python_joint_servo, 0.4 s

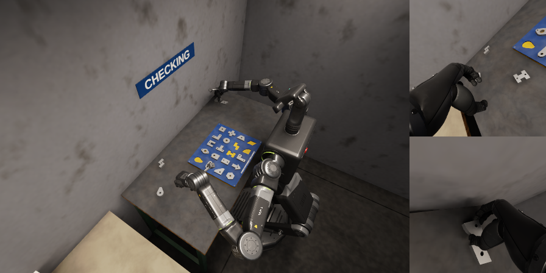R joints 82 40 -97 52 57 -58 71, 655 -434 879, 0 0 -100, 73 -69 0, 31, tips 15 23 124, 25 69 126, 6 68 125, -10 40 61, -21 39 55. L joints 115 105 -95 126 88 -72 13, 333 419 1067, 0 0 -100, -98 18 0, 44, tips 15 -17 124, 24 -76 125, 7 -76 125, -10 -40 66, -21 -39 59. Torso joints 314. Base. Camera -47 797 2050, 37 -54 -76, -84 -54 -3
right.servo_j([1.439, 0.698, -1.698, 0.915, 0.988, -1.017, 1.233])
right.gripper.move(0.031)
right.move_thumb(0.015, 0.023, 0.124)
right.move_index(0.025, 0.069, 0.126)
right.move_middle(0.006, 0.068, 0.125)
right.move_ring(-0.010, 0.040, 0.061)
right.move_little(-0.021, 0.039, 0.055)
left.servo_j([2.009, 1.828, -1.655, 2.204, 1.540, -1.254, 0.219])
left.gripper.move(0.044)
left.move_thumb(0.015, -0.017, 0.124)
left.move_index(0.024, -0.076, 0.125)
left.move_middle(0.007, -0.076, 0.125)
left.move_ring(-0.010, -0.040, 0.066)
left.move_little(-0.021, -0.039, 0.059)
torso.move(0.314)
base.move(0.000, 0.000, 0.000)

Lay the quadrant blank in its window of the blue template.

right.servo_j([1.511, 0.965, -1.736, 1.425, 0.986, -0.930, 1.061])
right.gripper.move(0.016)
right.move_thumb(0.017, 0.048, 0.117)
right.move_index(0.022, 0.055, 0.122)
right.move_middle(0.006, 0.056, 0.121)
right.move_ring(-0.010, 0.040, 0.059)
right.move_little(-0.021, 0.040, 0.053)
left.servo_j([2.007, 1.829, -1.656, 2.204, 1.539, -1.252, 0.218])
left.gripper.move(0.043)
